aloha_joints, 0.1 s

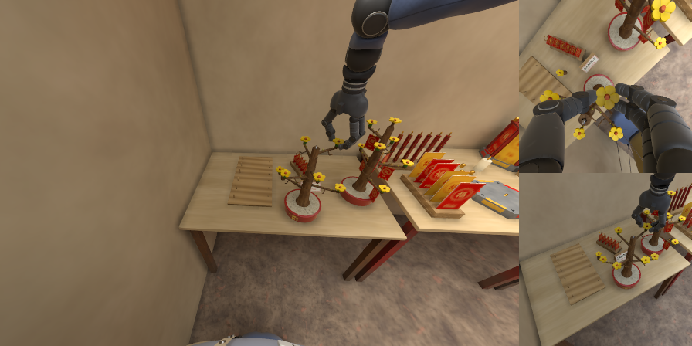R joints 142 36 -130 117 -71 24 -60, 699 -254 397, 13 -10 -99, -75 -66 -3, 27, tips 0 -25 176, 15 25 178, -15 24 177. Torso joints 555. Base. Head 3 41. Camera 138 -1 719, 75 4 -66, 5 -100 0
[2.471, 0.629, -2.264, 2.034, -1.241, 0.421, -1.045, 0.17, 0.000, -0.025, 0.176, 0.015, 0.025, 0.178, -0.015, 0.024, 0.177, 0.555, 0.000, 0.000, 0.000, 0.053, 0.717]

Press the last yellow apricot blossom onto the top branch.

[2.476, 0.628, -2.260, 2.030, -1.246, 0.431, -1.050, 0.08, 0.000, -0.014, 0.173, 0.015, 0.015, 0.175, -0.015, 0.016, 0.175, 0.555, 0.000, 0.000, 0.000, 0.052, 0.717]
